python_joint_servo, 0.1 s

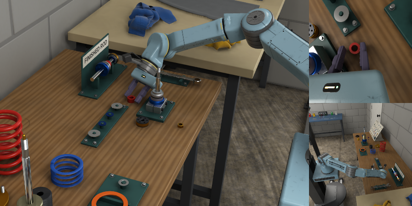R joints 49 81 58 65 -28 59 76, 714 -142 17, 30 67 -67, 91 -41 0, 37. Torso joints 448. Camera 197 1211 860, 26 -82 -51, -94 -33 6
arm.servo_j([0.849, 1.408, 1.007, 1.134, -0.483, 1.023, 1.330])
arm.gripper.move(0.037)
torso.move(0.448)

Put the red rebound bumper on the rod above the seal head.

arm.gripper.move(0.000)
